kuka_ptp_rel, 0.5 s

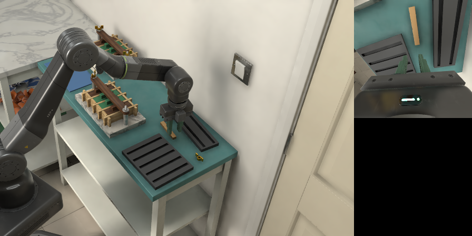R joints 25 45 65 0 71 -87, 569 -307 75, -1 0 -100, 88 -47 -1, 30. Torso joints 399. Base. Camera -471 -981 1234, 63 40 -66, 59 -80 7

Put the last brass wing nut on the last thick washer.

PTP_REL {A1 7.79, A2 7.16, A3 -10.65, A4 0.00, A5 3.23, A6 -23.71}
